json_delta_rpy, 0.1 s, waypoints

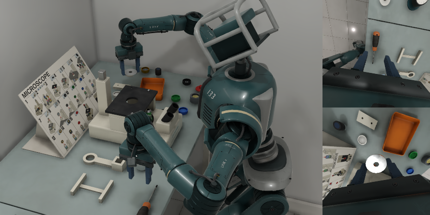R 474 -363 164, -1 -1 -100, -88 -47 1, 57. L 333 318 177, 1 0 -100, 95 -30 0, 48. Base. Camera 142 1357 1161, 9 -82 -56, -99 -11 -1

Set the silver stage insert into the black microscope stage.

{"right": {"position": {"x": -8.7, "y": 45.2, "z": 18.0}, "rotation": {"roll": 0.5, "pitch": 0.5, "yaw": 9.5}, "grip": 0.42}, "left": {"position": {"x": 0.0, "y": 0.0, "z": -0.1}, "rotation": {"roll": 0.1, "pitch": 0.1, "yaw": 0.6}}}
